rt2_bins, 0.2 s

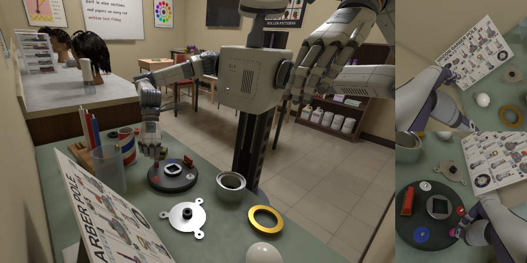R 557 -54 54, 0 1 -100, 64 77 1, 0, tips 15 42 125, 16 53 125, 6 44 65, -10 42 58, -21 41 53. L 517 360 384, 1 0 -100, -98 20 -1, 96, tips 15 12 123, 21 -106 124, 4 -106 125, -13 -107 122, -28 -104 102. Base. Camera 932 446 470, -69 -58 -44, -66 75 5

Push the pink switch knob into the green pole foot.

0 128 128 127 128 128 128 255 128 128 128 128 128 128 128 129 127 128 128 127 128 128 128 125 128 128 128 127 128 0 128 128 128 128 128 128 128 128 128 128 128 128 128 128 128 128 128 128
